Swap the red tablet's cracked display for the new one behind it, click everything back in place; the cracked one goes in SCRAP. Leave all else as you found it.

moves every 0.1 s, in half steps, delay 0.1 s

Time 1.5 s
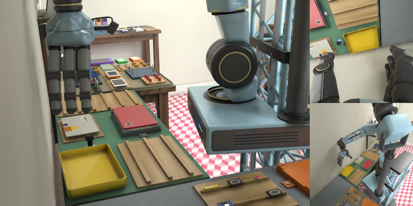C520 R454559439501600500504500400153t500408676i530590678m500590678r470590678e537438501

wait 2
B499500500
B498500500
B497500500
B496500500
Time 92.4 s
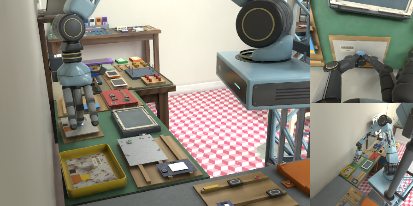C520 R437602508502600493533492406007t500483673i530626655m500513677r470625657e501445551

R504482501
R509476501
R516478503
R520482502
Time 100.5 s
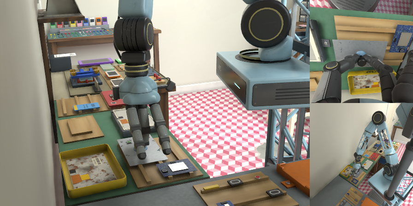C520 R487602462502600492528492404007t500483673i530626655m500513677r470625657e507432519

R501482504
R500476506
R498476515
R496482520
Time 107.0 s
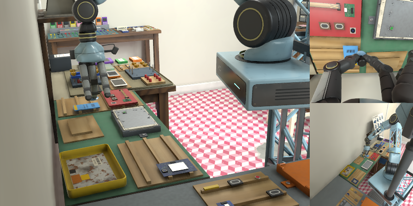C520 R442593545503600492528492404007t500484673i530626655m500513677r470625657e521442572

R467520523
R485522511
R495514504
hold
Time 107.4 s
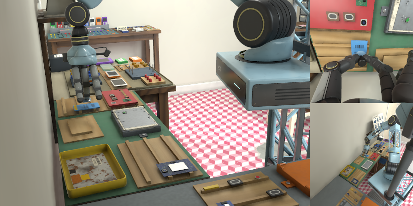C520 R436596550502600493528492404007t500484673i530626655m500513677r470625657e516448575

hold
hold
hold
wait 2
R499516498
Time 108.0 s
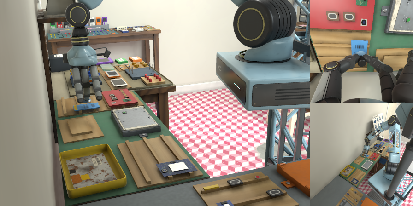C520 R436596550502600493528493404007t500484673i530626655m500513677r470625657e516448575

R499530496500498500500e485520511
R499534496
R500524500
R500512500
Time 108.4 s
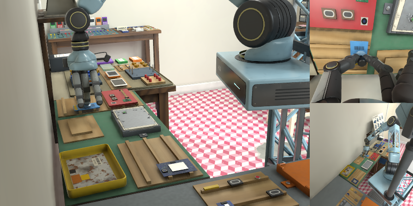C520 R436601549502600493529493405007t500484673i530626655m500513677r470625657e514451576

hold
R502500499
R502492499
R504484499
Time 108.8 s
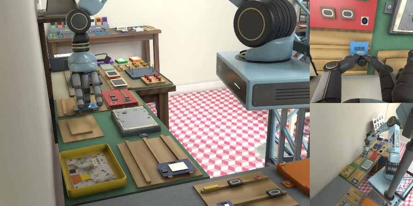C520 R436601549502600492529492405007t500484673i530626655m500513677r470625657e514451577

R505476496
R512476492
R517480486
hold
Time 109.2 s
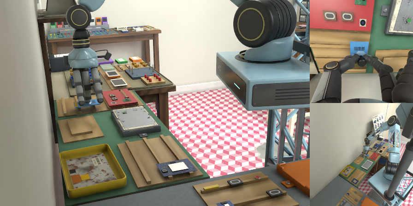C520 R437598548502600493529493405007t500484673i530626655m500513677r470625657e516448575

R505496496
hold
hold
R503496497
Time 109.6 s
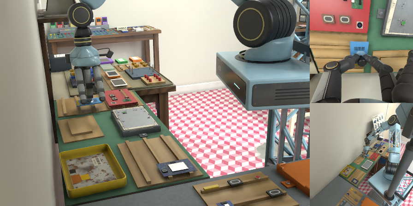C520 R439596547502600493529493405007t500484673i530626655m500513677r470625657e517447574

R521486485
R542474468
R568478450
R583490437
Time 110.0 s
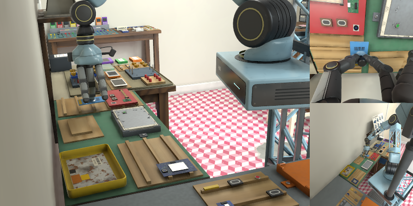C520 R443594544502600493529493404007t500484673i530626655m500513677r470625657e520443572

R590500432
R590500432
R590500432
R588500433
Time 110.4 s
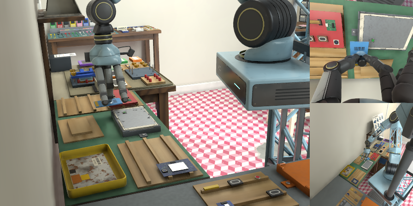C520 R460593531501600493529493404007t500484673i530626655m500513677r470625657e527433562

R582504439499502498500
R568508450
R542520466
R520528483
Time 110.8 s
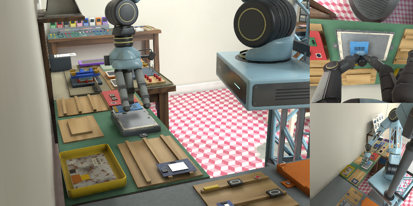C520 R477593518502600494528494404007t500484673i530626655m500513677r470625657e530426552

R506522494
hold
hold
hold
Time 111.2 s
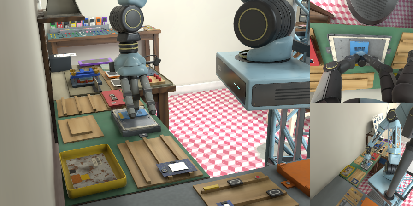C520 R480597516502600493528493404007t500484673i530626655m500513677r470625657e527428550

hold
hold
hold
R501504504502500506500
R504508505503500510500
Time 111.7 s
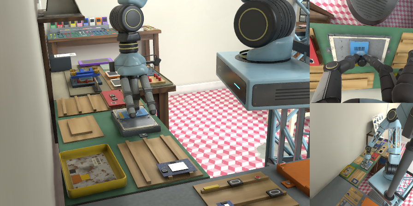C520 R480597516502600493528493404007t500484673i530626655m500513677r470625657e527428551

R504506501502500508500
R502504499502500506500
R503502501501500502500
R507502502
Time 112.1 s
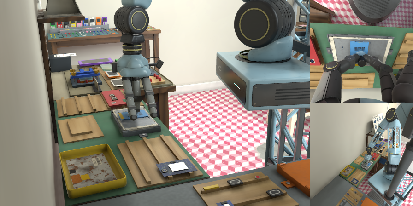C520 R480599516497600495528496404007t500484673i530626655m500513677r470625657e527426546

R503504501503500495500
R499504498503500491500
R498502494
R500504494
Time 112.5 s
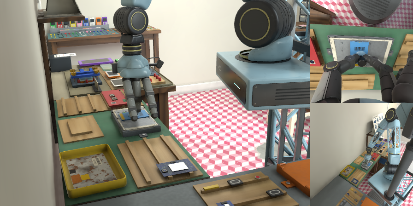C520 R481599516500600496528496404007t500484673i530626655m500513677r470625657e526427546

R501504496497500499500
R498506501493500498500
R499510503
R499512503
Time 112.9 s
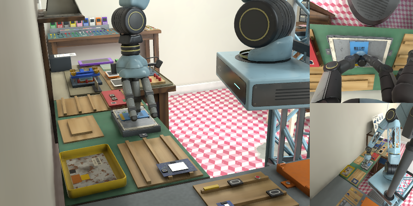C520 R480599516501600494528494404007t500483673i530626655m500513677r470625657e526428549

R498512501501500497500
hold
hold
R499512503491500497500
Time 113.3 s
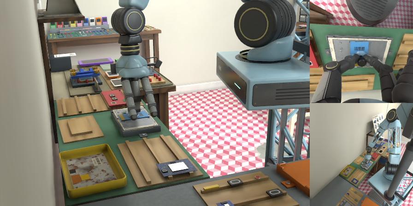C520 R480599516502600492528492404007t500484673i530626655m500513677r470625657e525429552

R497512505481500493500e501536579
R499512509474500489500e506550601
R499512509469500489500e510562614
R498512507467500489500e514566613
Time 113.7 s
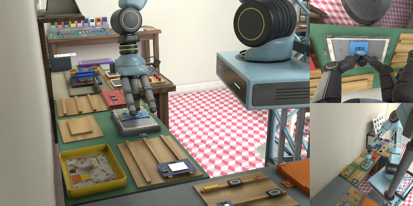C520 R480599517505598482528481406007t500484673i530626655m500514677r470625657e528433564

R499512504477500493500e505550576
R499508498e502526535
R501494496e506506513
R501478496498496501500e515492500
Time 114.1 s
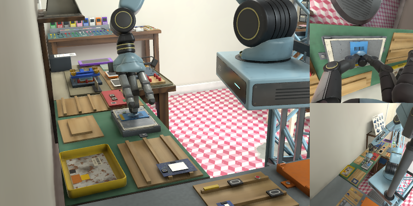C520 R480599518509594468526467409006t500484673i530626655m500513677r470625657e531440577

R495460491501480504500e516480485
R487454477506464506500e505476467
R469468453511452509500e471484453
R456484432514444510500
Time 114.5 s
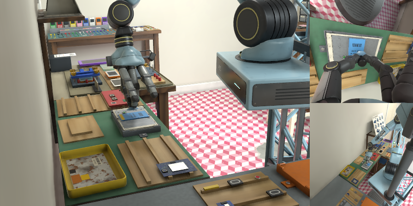C520 R479592516511595471539469413006t500484673i530626655m500513677r470625657e534437574

R450494421516440512500
R452498419514440512500
R449498417514444510500
R447500416512450511500
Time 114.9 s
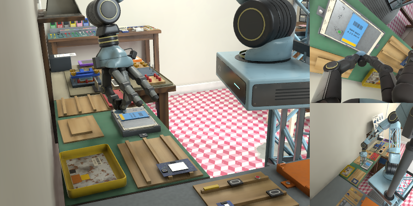C520 R469590501512598486573482434006t500484673i530626655m500513677r470625657e520436561

R444500413509468508500
R443502411503486503500
R445518418
R453538429
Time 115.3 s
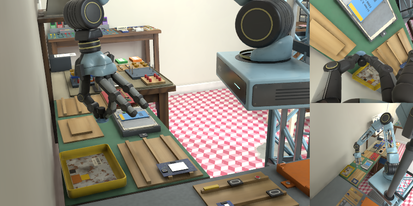C520 R458590484510599495588489454006t500484673i530626655m500513677r470625657e505441549

R471556454
R488564481
R499554498
R501540502
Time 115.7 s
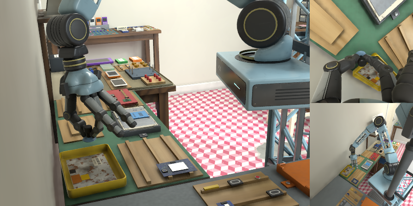C520 R451601473511599495588488454006t500484673i530626655m500513677r470625657e492450542

R500520500
hold
hold
hold
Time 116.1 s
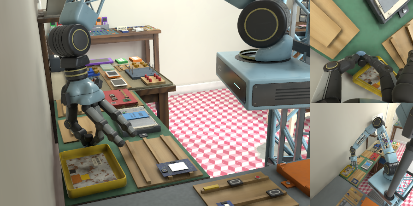C520 R451606473510599495588489454006t500484673i530626655m500513677r470625657e490452541

R500502500t500519491m500468483r500501499
R499502498t500502499m500496499r500501500
Rt500499500m500500501
R500502500m500501500
R501500502t500500499r500501499
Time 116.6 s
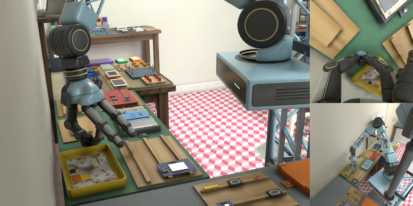C520 R451606473510599495588489454010t500482673i530626655m500515678r470624658e490452541

Rt500500499m500500499
Rt500496500m500503499
R498498501t500488501i500499501m500511499
R498496501t500486503m500512500
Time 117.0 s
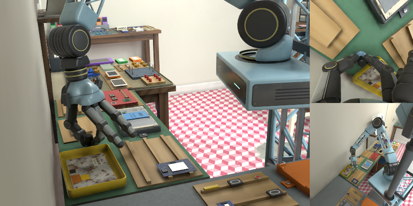C520 R451606473510599495588489454013t500481673i530626655m500516678r470623659e490452541

R500492500t500490502m500508500
R501474502t500496502i500499501m500503501
R504456501t500500501r500502498e527478513
R518442497t500502500e536466510
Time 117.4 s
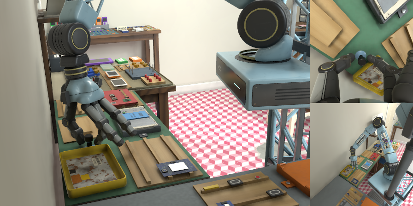C520 R451604473510599495588489454035t500469675i530625656m500527678r470623659e491451541

R534442487e542460500
R547462483t500502500r500503497e535462491
R553488482e523476487
R536500487e510488491
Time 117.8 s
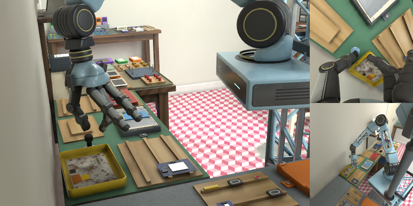C520 R457593471510599495588489454033t500471676i530625657m500527678r470622659e499443542

hold
hold
hold
Rt500499500
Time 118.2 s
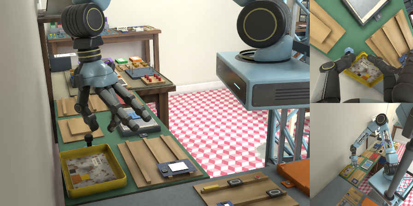C520 R461593470510599495588489454033t500471676i530625657m500527678r470622659e500442540

Rt500491504m500509503
Rt500470507m500529506
Rt500450504m500550503
Rt500446497m500553497
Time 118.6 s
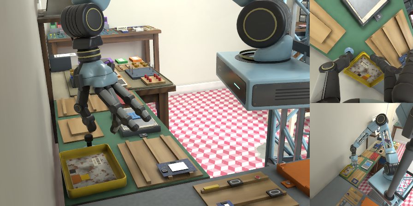C520 R461593470510599495588489454064t500457681i530625657m500544683r470622659e500442540

Rt500460494m500538494
Rt500476494
Rt500489496
hold
